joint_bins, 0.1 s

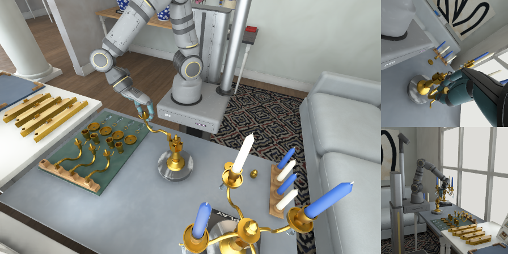R joints 47 5 12 127 35 75 -143, 314 -79 225, 7 8 -99, 1 100 8, 7, tips 14 30 105, 20 47 105, 5 53 106. Torso joints 572. Base. Camera 721 212 656, -69 -20 -70, -34 94 7

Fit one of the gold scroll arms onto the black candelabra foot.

129 131 128 126 128 131 122 0 128 128 128 128 128 128 128 128 128 128 128 128 128
